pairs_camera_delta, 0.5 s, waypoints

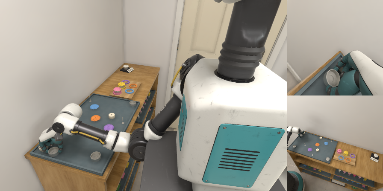R -410 249 748, -6 85 52, -99 -1 -10, 25, tips 15 19 124, 15 73 126, 6 44 73, -10 40 64, -21 39 59. Base. Camera 650, 4 -85 -52

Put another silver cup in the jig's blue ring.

position x=+4 y=-16 z=-4 rotation rx=-0.1 ry=+0.9 rz=+0.5 grip=-15 thumb thumb_x=+0 thumb_y=+3 thumb_z=-1 index index_x=+0 index_y=-3 index_z=-1 middle middle_x=+0 middle_y=+0 middle_z=-2 ring ring_x=+0 ring_y=+1 ring_z=-2 little little_x=+0 little_y=+0 little_z=-1 | base forward=+0 left=+0 turn_left=+0.0
